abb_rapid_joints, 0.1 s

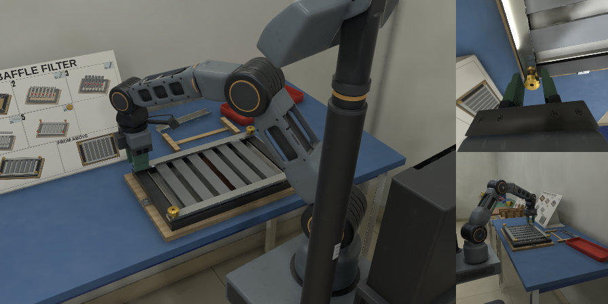R joints -26 32 82 0 67 121, 527 223 50, -1 -1 -100, -100 10 1, 33. Torso joints 394. Base. Camera -434 637 766, 67 -49 -56, -58 -81 1
MoveAbsJ [-25.6,32.0,81.5,-0.4,67.1,121.3], vmax, fine, tool0;
g_MoveTo 33.2;
Set_torso [394.1];
Set_base [0.0,0.0,0.0];

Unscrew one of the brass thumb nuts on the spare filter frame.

MoveAbsJ [-25.5,32.0,81.4,0.0,67.3,147.1], vmax, fine, tool0;
g_MoveTo 0.2;
